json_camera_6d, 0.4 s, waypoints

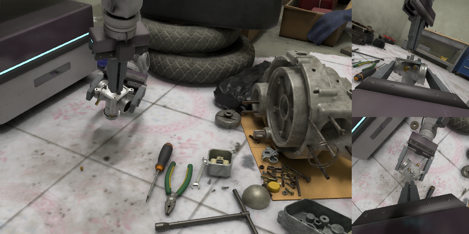R -133 -71 888, -16 69 71, 88 -22 42, 4. L -153 -40 955, -15 48 -86, -96 -28 0, 94. Camera 598, 3 -85 -53
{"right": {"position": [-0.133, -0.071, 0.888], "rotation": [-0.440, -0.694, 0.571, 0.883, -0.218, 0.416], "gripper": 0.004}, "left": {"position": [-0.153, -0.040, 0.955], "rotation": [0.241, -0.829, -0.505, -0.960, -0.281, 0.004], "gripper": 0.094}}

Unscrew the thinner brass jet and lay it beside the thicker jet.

{"right": {"position": [-0.154, -0.036, 0.851], "rotation": [0.265, -0.602, 0.753, 0.957, 0.260, -0.129], "gripper": 0.000}, "left": {"position": [-0.153, -0.040, 0.954], "rotation": [0.238, -0.826, -0.512, -0.960, -0.280, 0.005], "gripper": 0.084}}
